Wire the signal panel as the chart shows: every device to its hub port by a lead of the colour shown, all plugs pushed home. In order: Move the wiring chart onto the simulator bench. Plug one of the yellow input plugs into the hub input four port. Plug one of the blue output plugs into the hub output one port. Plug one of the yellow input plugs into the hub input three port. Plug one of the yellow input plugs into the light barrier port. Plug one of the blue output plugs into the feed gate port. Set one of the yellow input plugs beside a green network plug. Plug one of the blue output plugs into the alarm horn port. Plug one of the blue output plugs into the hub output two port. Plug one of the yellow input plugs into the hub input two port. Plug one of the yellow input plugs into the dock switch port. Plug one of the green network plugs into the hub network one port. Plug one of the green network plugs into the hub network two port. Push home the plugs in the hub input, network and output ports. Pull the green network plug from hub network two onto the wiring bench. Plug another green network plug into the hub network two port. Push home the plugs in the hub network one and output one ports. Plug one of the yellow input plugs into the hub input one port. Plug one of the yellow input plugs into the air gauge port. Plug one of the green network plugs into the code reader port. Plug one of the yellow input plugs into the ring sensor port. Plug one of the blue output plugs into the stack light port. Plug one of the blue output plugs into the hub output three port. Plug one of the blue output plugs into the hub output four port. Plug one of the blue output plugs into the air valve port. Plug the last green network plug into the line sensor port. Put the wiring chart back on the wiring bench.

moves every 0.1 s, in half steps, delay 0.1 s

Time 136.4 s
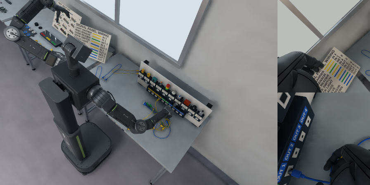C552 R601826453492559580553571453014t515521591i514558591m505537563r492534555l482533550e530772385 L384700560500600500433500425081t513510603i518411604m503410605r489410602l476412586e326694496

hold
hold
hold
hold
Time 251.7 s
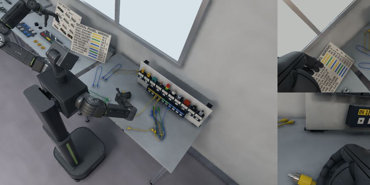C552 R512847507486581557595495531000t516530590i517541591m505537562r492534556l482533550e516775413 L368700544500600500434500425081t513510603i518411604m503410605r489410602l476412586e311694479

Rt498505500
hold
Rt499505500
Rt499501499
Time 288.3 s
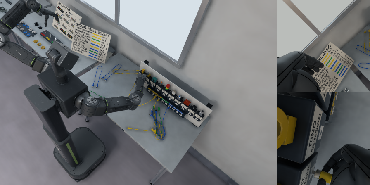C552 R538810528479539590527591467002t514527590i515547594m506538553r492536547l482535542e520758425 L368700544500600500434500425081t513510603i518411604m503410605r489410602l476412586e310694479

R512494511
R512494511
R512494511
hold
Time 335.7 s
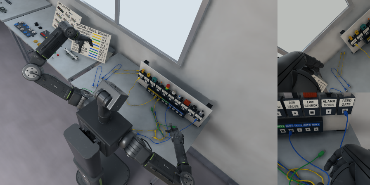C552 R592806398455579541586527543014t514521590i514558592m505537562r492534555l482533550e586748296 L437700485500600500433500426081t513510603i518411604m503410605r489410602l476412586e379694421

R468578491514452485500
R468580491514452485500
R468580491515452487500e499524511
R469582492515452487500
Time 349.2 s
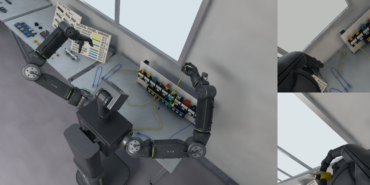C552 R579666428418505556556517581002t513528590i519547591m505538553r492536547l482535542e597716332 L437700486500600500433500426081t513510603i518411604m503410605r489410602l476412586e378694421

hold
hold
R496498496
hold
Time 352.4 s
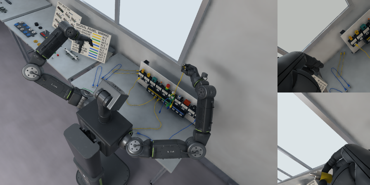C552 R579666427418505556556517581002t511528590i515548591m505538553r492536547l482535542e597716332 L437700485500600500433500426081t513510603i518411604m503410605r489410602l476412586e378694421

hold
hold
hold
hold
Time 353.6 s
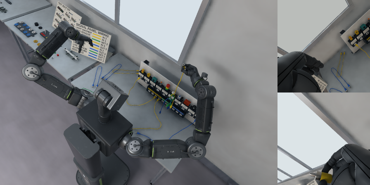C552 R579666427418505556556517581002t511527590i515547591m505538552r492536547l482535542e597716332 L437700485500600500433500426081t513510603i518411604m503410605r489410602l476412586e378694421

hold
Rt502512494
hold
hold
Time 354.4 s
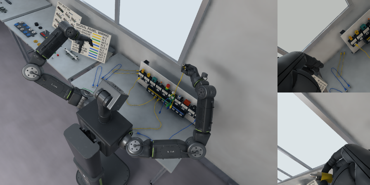C552 R579666427418505556556517581002t510528590i515547591m505538552r492536547l482535542e597716332 L437700485500600500433500426081t513510603i518411604m503410605r489410602l476412586e378694421

hold
L499500499
L502508506499498496500
L513524521495498488500
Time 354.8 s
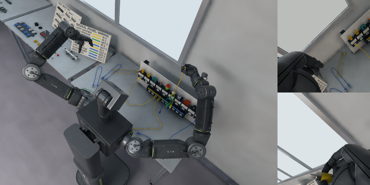C552 R579666427418505556556517581002t510528590i516547591m505538552r492536547l482535542e597716332 L437700486500600500433500425081t513510603i518411604m503410605r489410602l476412586e378694421

L527548540490496480500e493538549
R499500499 L548574557483494469500e493562576
L576598571478494460500e497586602
L610620573472494453500e508600618
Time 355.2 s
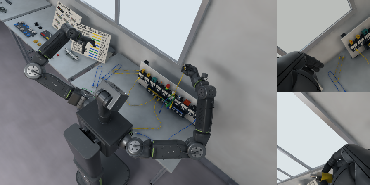C552 R579666427418505556556516581002t510528590i516547591m505538552r492536547l482535542e597716332 L442707491511599494435503424081t513510603i518411604m503410605r489410602l476412586e378698426

L649634566466496450500e526618635
L690640546461500447500e548628645
L727638515457506445500e574634650
L756628479452512446500e599636645
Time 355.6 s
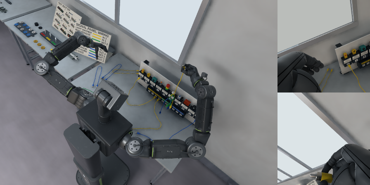C552 R579666428418505556556517581002t510528590i516547591m505538552r492536547l482535542e597716332 L464727501536591477437505422081t513510603i518411604m503410605r489410602l476412586e380715445

L773610435451518447500e622628635
L774588393452524452500e643614619
L761562357453528456500e648600598
L734540333456530462500e654582580
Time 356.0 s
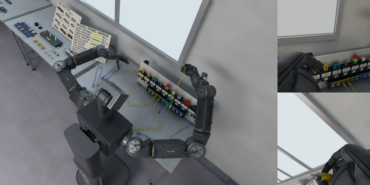C552 R579666428418505556556517581002t510528590i516547591m505538552r492536547l482535542e597716332 L505744493553570452431502427081t513510603i518411604m503410605r489410602l476412586e396735466

L699522324461530468500e647570560
L658508331466528474500e633556542
L617500354473524479500e610540528
L578496389480520486500e580526518
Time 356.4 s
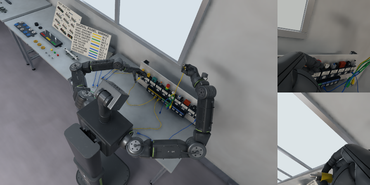C552 R579666427418505556556517581002t510528590i516547591m505538552r492536547l482535542e597716332 L536747467553549431421500439081t513510603i518411604m503410605r489410602l476412586e419746477

L544496429486512491500
hold
hold
hold
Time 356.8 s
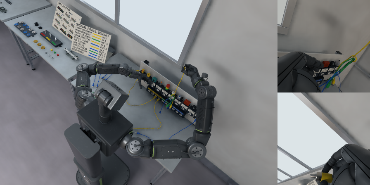C552 R579666427418505556556517581002t510528590i516547591m505538552r492536547l482535542e597716332 L543746456551541424417500444081t513510603i518411604m503410605r489410602l476412586e428749479

Rt503512494i502489494
hold
hold
hold
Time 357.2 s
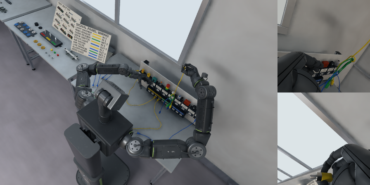C552 R579666427418505556556517581001t509528590i517547591m505538552r492536547l482535542e597716332 L543746455551541424417500445081t513510603i518411604m503410605r489410602l476412586e429749479

Ri500490495
L496498496
hold
Ri498491496
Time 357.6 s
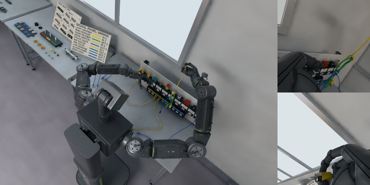C552 R579666427418505556556517581001t509529589i520547591m505538552r492536547l482535542e597716332 L543746455551541424417500445081t513510603i518411604m503410605r489410602l476412586e429749479

hold
hold
Rt505510495i500488492
hold
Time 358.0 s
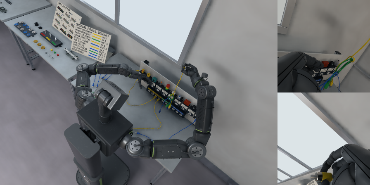C552 R579666427418505556556517581001t508529589i517548593m505538552r492536547l482535542e597716332 L543746455551541424417500445081t513510603i518411604m503410605r489410602l476412586e429749479

hold
hold
hold
hold
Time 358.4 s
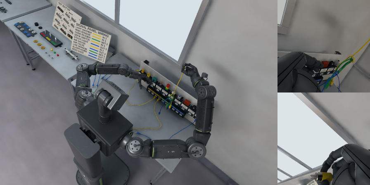C552 R579666427418505556556517581001t509529589i517547592m505538552r492536547l482535542e597716332 L543746455551541424417500445081t513510603i518411604m503410605r489410602l476412586e429749479

hold
Rt506510496
hold
hold
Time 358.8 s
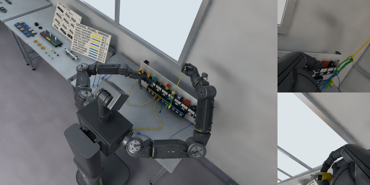C552 R579666427418505556556517581001t509529589i517547592m505538552r492536547l482535542e597716332 L543746455551541424417500445081t513510603i518411604m503410605r489410602l476412586e429749479

hold
hold
hold
hold
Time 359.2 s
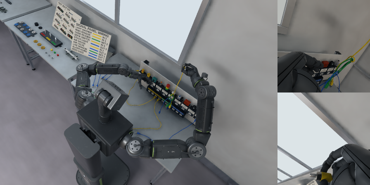C552 R579666427418505556556517581001t510528590i517547592m505538552r492536547l482535542e597716332 L543746455551541424417500445081t513510603i518411604m503410605r489410602l476412586e429749479

hold
hold
hold
hold
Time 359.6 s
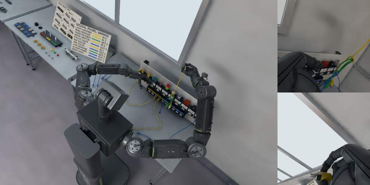C552 R579666427418505556556517581001t510528590i517547592m505538552r492536547l482535542e597716332 L543746455551541424417500445081t513510603i518411604m503410605r489410602l476412586e429749479

hold
hold
hold
hold
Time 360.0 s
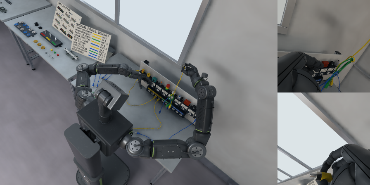C552 R579666427418505556556517581001t510528590i517547592m505538552r492536547l482535542e597716332 L543746455551541424417500445081t513510603i518411604m503410605r489410602l476412586e429749479

hold
hold
hold
hold
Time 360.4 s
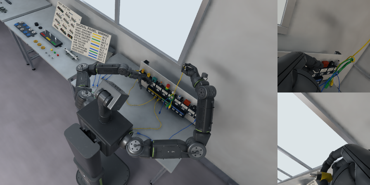C552 R579666427418505556556517581001t510528590i517547592m505538552r492536547l482535542e597716332 L543746455551541424417500445081t513510603i518411604m503410605r489410602l476412586e429749479

hold
hold
hold
hold
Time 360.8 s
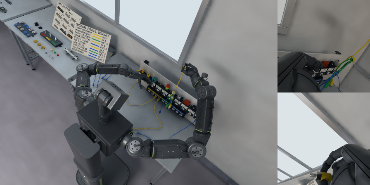C552 R579666427418505556556517581001t510528590i517547592m505538552r492536547l482535542e597716332 L543746455551541424417500445081t513510603i518411604m503410605r489410602l476412586e429749479

Rt505511496i501488491
hold
hold
hold
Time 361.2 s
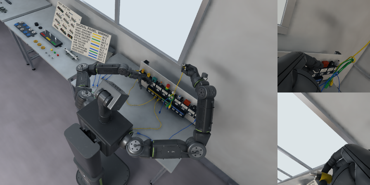C552 R579666427418505556556517581002t511527591i515547591m505538552r492536547l482535542e597716332 L543746455551541424417500445081t513510603i518411604m503410605r489410602l476412586e429749479

hold
hold
hold
hold
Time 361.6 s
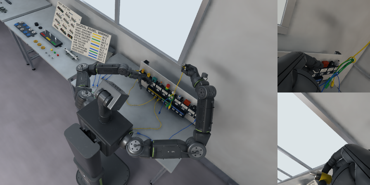C552 R579666427418505556556517581002t512527591i516547591m505538552r492536547l482535542e597716332 L543746455551541424417500445081t513510603i518411604m503410605r489410602l476412586e429749479

Rt503513494i502489493
hold
hold
hold
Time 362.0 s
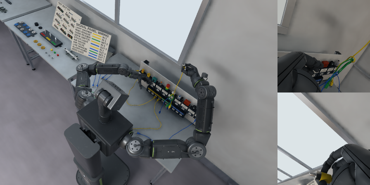C552 R579666427418505556556517581002t511527591i517547591m505538552r492536547l482535542e597716332 L543746455551541424417500445081t513510603i518411604m503410605r489410602l476412586e429749479

hold
hold
hold
hold
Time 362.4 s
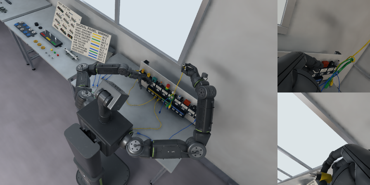C552 R579666427418505556556517581002t511527591i517547591m505538552r492536547l482535542e597716332 L543746455551541424417500445081t513510603i518411604m503410605r489410602l476412586e429749479

hold
Rt504513493i500490494
hold
hold
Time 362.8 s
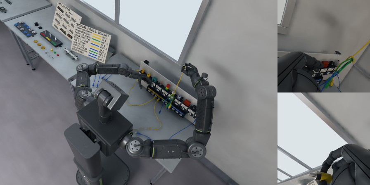C552 R579666427418505556556517581002t511528590i518547591m505538552r492536547l482535542e597716332 L543746455551541424417500445081t513510603i518411604m503410605r489410602l476412586e429749479

hold
hold
R505518490 L464500532499488499500
R512538484 L431504564497474497500
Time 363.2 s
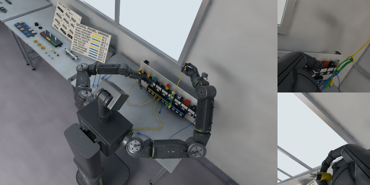C552 R579666427418505556556517581001t511528590i518547591m505538552r492536547l482535542e597716332 L543746455551541424417500444081t513510603i518411604m503410605r489410602l476412586e429749479

R520554480 L401506590496464496500
R520562477 L388506599495460494500
R521564476 L383506603495458494500
R524566476 L385506605495456494500
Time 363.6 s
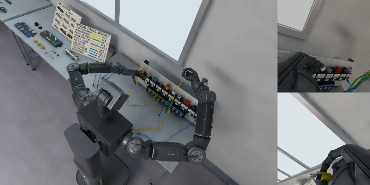C552 R582674425418505557557516581001t511528590i518547591m505538552r492536547l482535542e598721328 L530747468564538433428500431081t513510603i518411604m503410605r489410602l476412586e414746475

R525568477 L386508606495456494500
R525568477e495530459 L386506606495456494500
R525568477 L386506606496456496500
R525568477 L386506606498456494500
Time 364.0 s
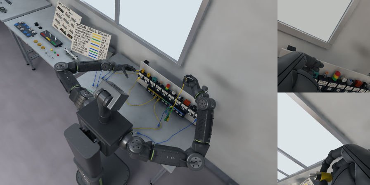C552 R586684422418505557557516581001t511528590i518547591m505538552r492536547l482535542e597727321 L513748485579533449446500416081t513510603i518411604m503410605r489410602l476412586e396738466

R524566476 L386506606498456494500
R527566476 L384506608498456494500
R525566477 L384508608499454493500
R524564476 L387508605499456493500
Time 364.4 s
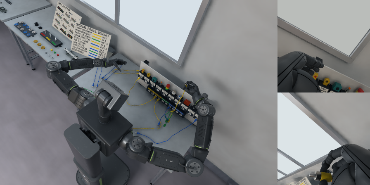C552 R590695418418505557557516581001t511528590i518547591m505538552r492536547l482535542e596731315 L497749502590530467466500406081t513510603i518411604m503410605r489410602l476412586e387729458

R520558480 L401508590499462493500e472516469
R517546483 L419506572498470494500e480520478
R511530488 L448504544499480496500e488516487
L472502522e495510494
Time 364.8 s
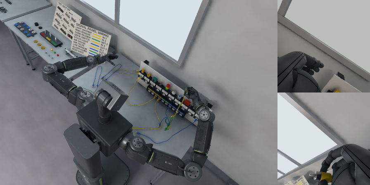C552 R593703416418505557556516581001t511528590i518547591m505538552r492536547l482535542e594735310 L483750517595527485485500401081t513510603i518411604m503410605r489410602l476412586e382729452

hold
R500502497499500499500t505512494i499490494
L497500500
hold
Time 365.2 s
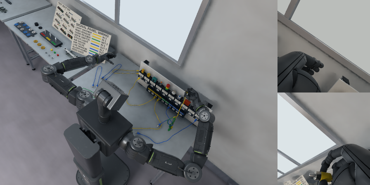C552 R594705415418505556556517581001t511528590i519547591m505538552r492536547l482535542e594735309 L481750519596526488488500401081t513510603i518411604m503410605r489410602l476412586e381731451

hold
hold
hold
hold
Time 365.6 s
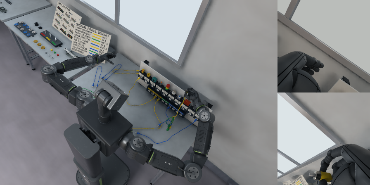C552 R594705415418506556556517581001t511528590i519547591m505538552r492536547l482535542e594735309 L481750519596526488488500401081t513510603i518411604m503410605r489410602l476412586e381731451

R511570512
R517618519
R497550497
R468452467e493478477
